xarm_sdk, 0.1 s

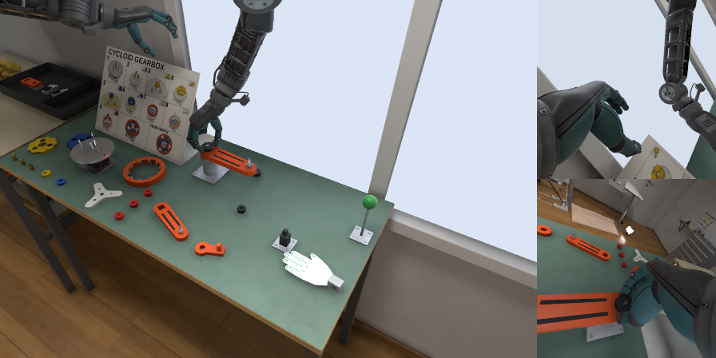R 288 -62 909, 1 -1 -100, -86 52 -1, 33, tips 14 23 124, 24 71 125, 6 71 125, -10 40 66. L 328 99 1172, 45 -31 -84, -69 47 -55, 65, tips 15 -7 125, 21 -86 126, 4 -87 125, -12 -88 122. Base. Camera -359 -709 1555, 63 42 -66, 55 -83 0
right.set_servo_cartesian([287.8, -62.0, 909.0, -179.4, 0.0, -121.1])
right.set_gripper_position(295)
right.move_thumb(14.1, 22.6, 124.3)
right.move_index(24.0, 70.6, 125.3)
right.move_middle(6.4, 71.1, 125.4)
right.move_ring(-9.8, 40.0, 65.6)
left.set_servo_cartesian([327.5, 99.1, 1172.2, -146.7, -0.1, -124.5])
left.set_gripper_position(573)
left.move_thumb(15.1, -6.9, 124.6)
left.move_index(21.0, -86.4, 125.6)
left.move_middle(4.1, -86.8, 125.2)
left.move_ring(-12.5, -87.5, 121.6)
base.move(0.0, 0.0, 0.0)

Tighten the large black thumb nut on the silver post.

right.set_servo_cartesian([287.3, -61.7, 908.9, -179.7, 0.0, -146.6])
right.set_gripper_position(139)
right.move_thumb(16.6, 38.5, 120.3)
right.move_index(22.9, 63.6, 123.5)
right.move_middle(6.4, 63.0, 122.5)
right.move_ring(-9.8, 40.4, 63.2)
left.set_servo_cartesian([327.4, 98.3, 1172.0, -146.7, -0.1, -124.5])
left.set_gripper_position(574)
left.move_thumb(15.2, -7.5, 124.5)
left.move_index(21.0, -86.4, 125.1)
left.move_middle(3.6, -86.8, 125.3)
left.move_ring(-12.5, -88.0, 121.6)
base.move(0.0, -0.2, 0.0)
